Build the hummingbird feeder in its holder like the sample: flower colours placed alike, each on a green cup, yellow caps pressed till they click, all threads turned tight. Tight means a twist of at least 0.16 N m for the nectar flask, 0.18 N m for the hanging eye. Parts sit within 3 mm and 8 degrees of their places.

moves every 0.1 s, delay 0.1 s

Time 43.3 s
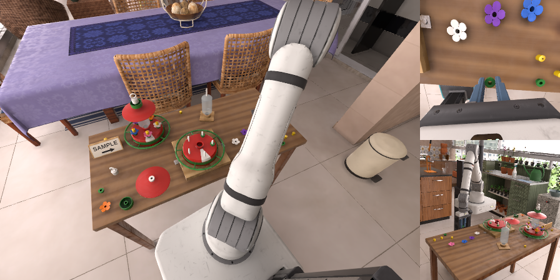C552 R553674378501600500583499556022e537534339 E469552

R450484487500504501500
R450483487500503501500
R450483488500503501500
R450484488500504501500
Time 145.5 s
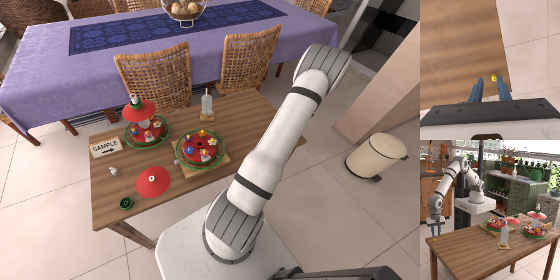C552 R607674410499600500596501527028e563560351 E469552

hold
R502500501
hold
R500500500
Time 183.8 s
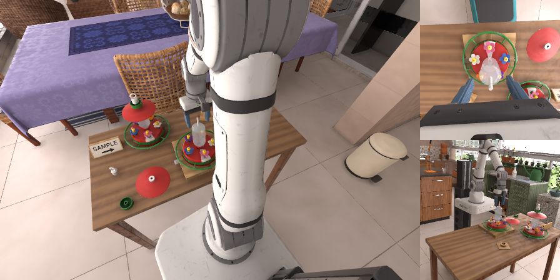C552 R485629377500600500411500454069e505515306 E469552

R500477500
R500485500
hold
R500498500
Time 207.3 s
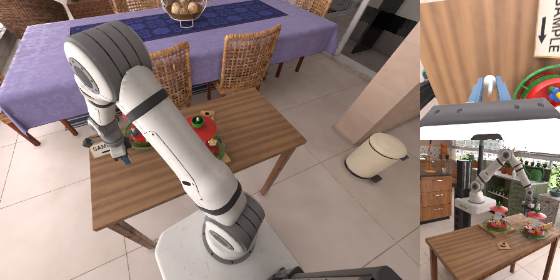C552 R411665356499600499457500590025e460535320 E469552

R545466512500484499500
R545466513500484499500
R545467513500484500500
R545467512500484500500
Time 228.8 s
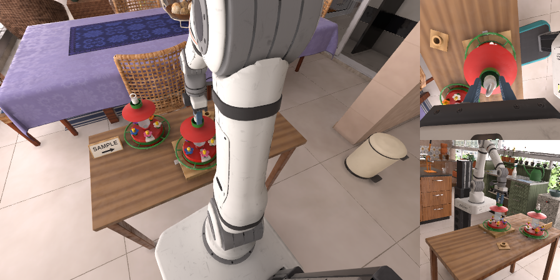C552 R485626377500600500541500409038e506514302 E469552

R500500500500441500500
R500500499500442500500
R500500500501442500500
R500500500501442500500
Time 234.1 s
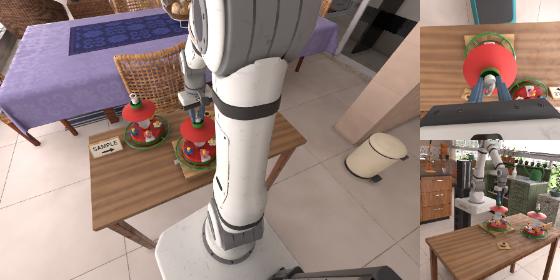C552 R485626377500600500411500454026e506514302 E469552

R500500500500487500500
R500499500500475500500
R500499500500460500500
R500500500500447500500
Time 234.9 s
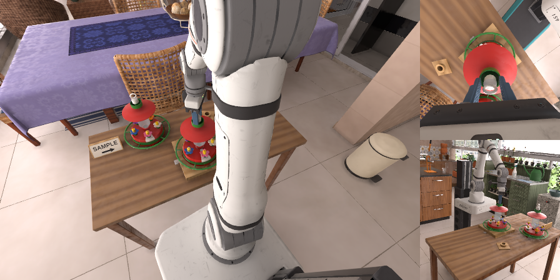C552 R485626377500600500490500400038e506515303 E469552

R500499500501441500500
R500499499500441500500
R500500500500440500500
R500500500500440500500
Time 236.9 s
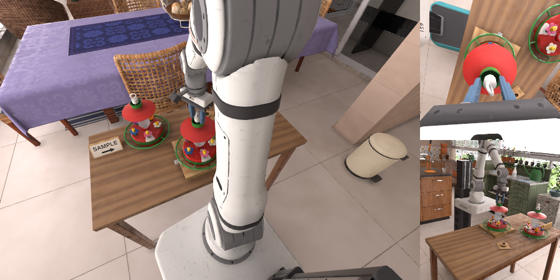C552 R485626377500600500419500558038e506515303 E469552

R500500500500499500500
hold
hold
R500500500500501500482
hold
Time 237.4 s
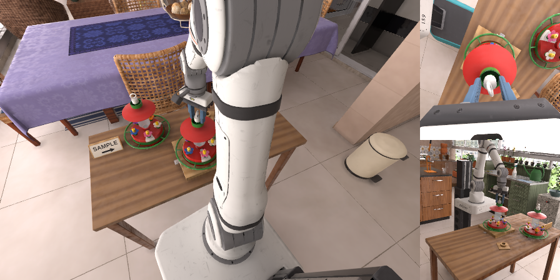C552 R485626377500600500415500553038e506514302 E469552

R500500500500500500500
R500500500500501500500
R500500500500511500500
R500500500500525500500
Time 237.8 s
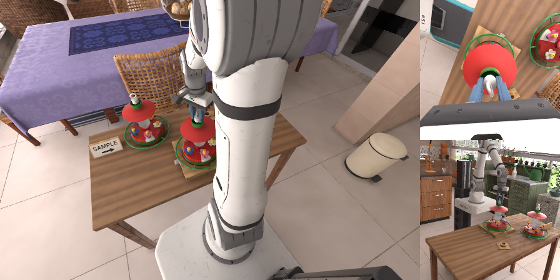C552 R485626377500600500416500554026e506514302 E469552

R500500500499540500493
R500500500499552500500
R500500500499557500504
R500500500499558500500
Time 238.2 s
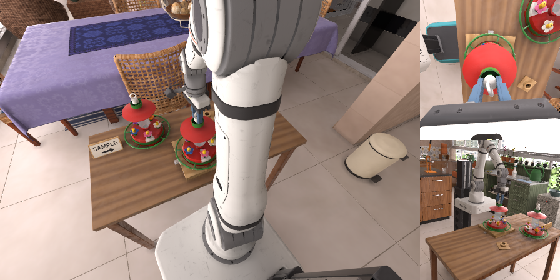C552 R485626377500600500456500590026e506514302 E469552

R500500500499559501500
R500500500499559501500
R500500500499558500500
R500500500499558500500
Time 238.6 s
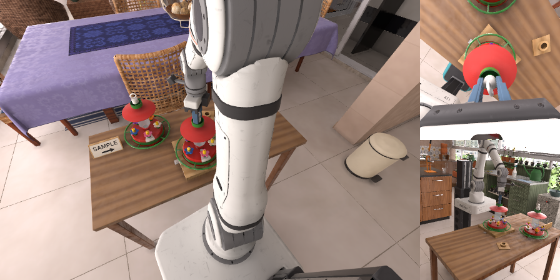C552 R485626377500600500539500592026e506514302 E469552

R500500499499559501500
R500500499499559501500
R500500500499559501500
R500500500499558501500
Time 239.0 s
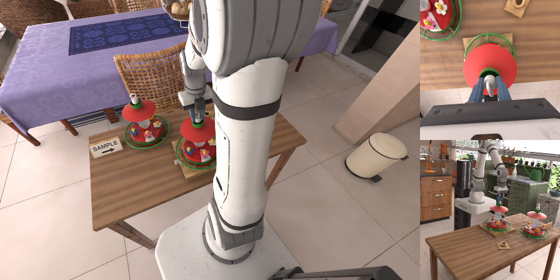C552 R485626377501600500595499531026e506514302 E469552

R500500500500558501500
R500500500500559501500
R500500500500559501500
R500500500500559501500
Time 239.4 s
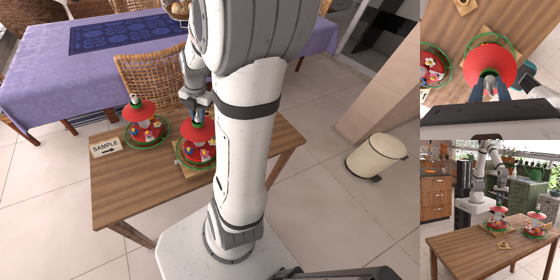C552 R485626377501600500586499449026e505515303 E469552

R500500500500559501500
R500500500500559501500
R500500500500559501500
R500500500500557500500
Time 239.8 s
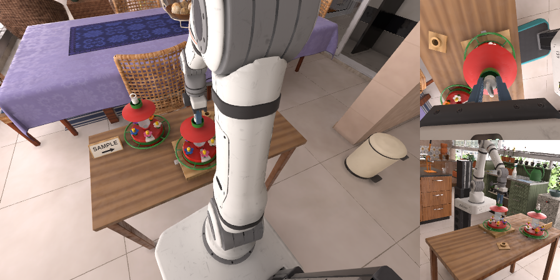C552 R485626377500600499518499402026e506515303 E469552

R500500501500548500500
R500500500500536500500
R500500500500520500490
hold
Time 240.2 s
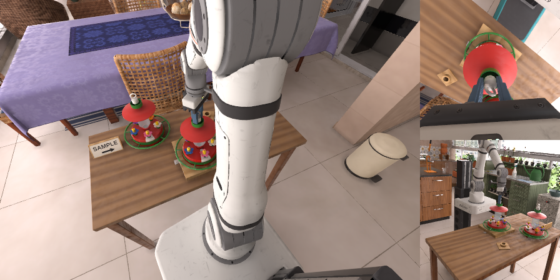C552 R485626377500600500452500412026e506514302 E469552

hold
R500500501500501500500
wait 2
R500500500500501500513
R500499500
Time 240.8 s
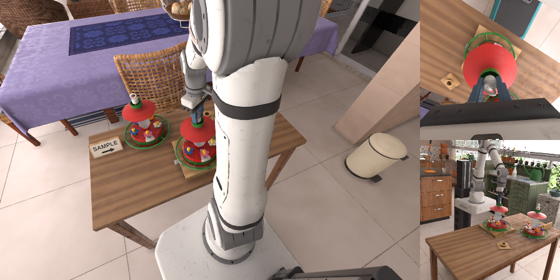C552 R485626377500600500447500415026e506515303 E469552

R500498500
R500496500
R500491500
R500484500500500500540
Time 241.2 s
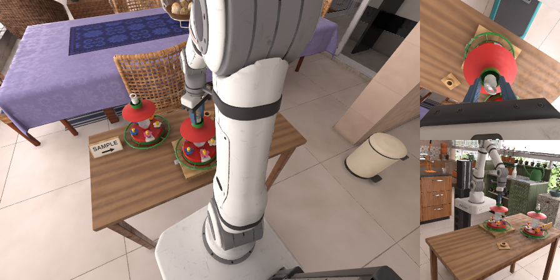C552 R485625377500600500446500416039e506514302 E469552

R500474500500500500540
R500467499500500500532
R500466499
R500469500
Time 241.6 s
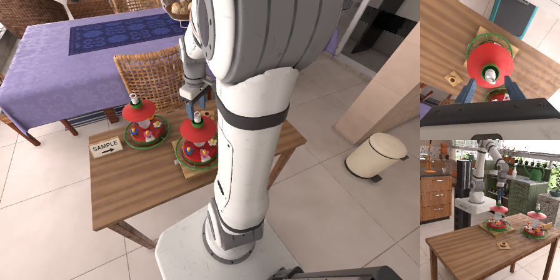C552 R485615377500600500446500416066e507513297 E469552

R500476500
R500483500
R500491500
hold
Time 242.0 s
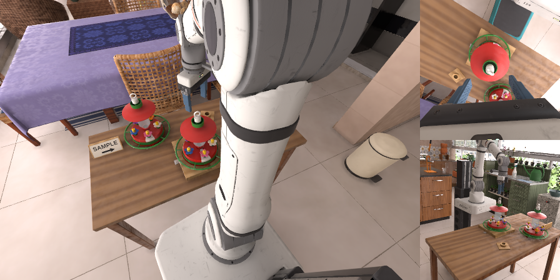C552 R485605377500600500446500416080e508513292 E469552

hold
hold
hold
hold
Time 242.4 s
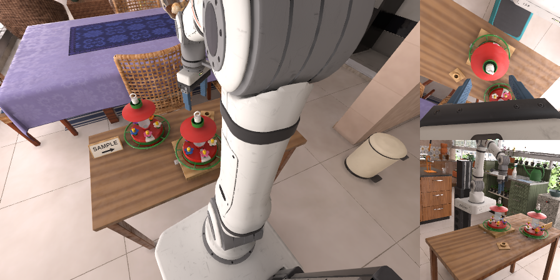C552 R485604377500600500446500416080e509513292 E469552

hold
hold
hold
hold
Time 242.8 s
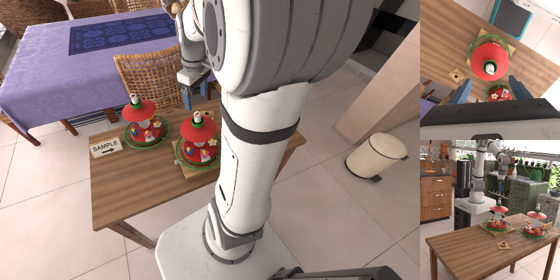C552 R485604377500600500446500416080e509513292 E469552

done
